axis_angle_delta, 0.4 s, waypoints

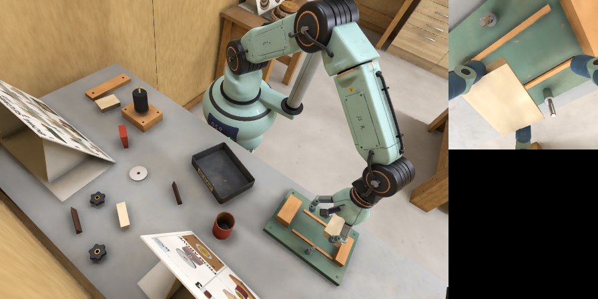R 295 489 960, 0 0 -100, -94 -35 0, 90, tips 0 -49 146, 51 29 147, -44 26 147. Base. Camera 757 289 1609, -59 -22 -77, -51 85 16

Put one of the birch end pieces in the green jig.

position: 0.0 0.6 -1.2; rotation: 0.13 -0.05 0.99 3.5; gripper: 7.5; thumb: 0.0 1.1 -0.2; index: 0.0 0.0 0.0; middle: 1.1 -1.4 -0.2
base: 0.0 0.0 0.0
